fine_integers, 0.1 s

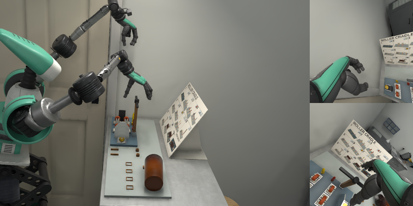R 584 -67 1109, 0 1 -100, 98 -19 -1, 96, tips 15 -12 123, 21 104 125, 4 105 125, -12 106 121, -28 103 103. L 591 140 1330, 0 0 -100, -93 -37 0, 37, tips 15 -21 124, 24 -73 125, 6 -73 125, -10 -40 66, -22 -39 59. Base. Camera 31 -1465 1648, 40 85 -35, 92 -39 10
58443,-6702,110897,-24192,-19912,-22,9600,1461,-1201,12304,2097,10391,12483,425,10512,12534,-1246,10583,12140,-2780,10326,10282,59145,14031,133047,26041,-17570,19,3721,1500,-2061,12430,2385,-7272,12510,644,-7294,12541,-964,-3999,6610,-2151,-3928,5927,0,0,0

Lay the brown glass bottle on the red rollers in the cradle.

58206,-9388,110253,-24265,-19618,167,9600,1468,-1160,12388,2094,10428,12504,424,10469,12538,-1266,10662,12141,-2755,10405,10297,59145,13992,133049,26043,-17571,16,3733,1565,-2098,12430,2381,-7291,12505,647,-7298,12538,-967,-4001,6623,-2134,-3928,5929,9,-6,-3
